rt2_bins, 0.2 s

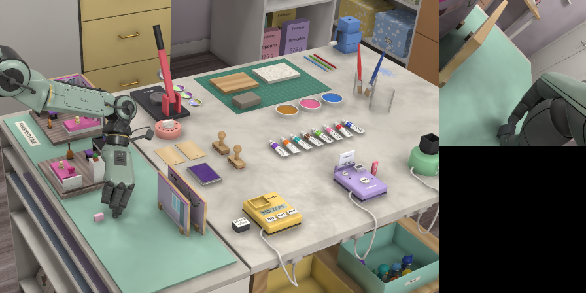R 536 -6 797, -27 -3 -96, -3 -100 4, 6, tips 20 39 149, 21 76 150, 8 52 89, -13 49 79. Camera 251 -1519 1951, 30 79 -53, 95 -32 5

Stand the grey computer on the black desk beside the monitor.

0 128 128 128 128 128 128 250 128 128 127 128 129 127 128 128 128 128 128 128
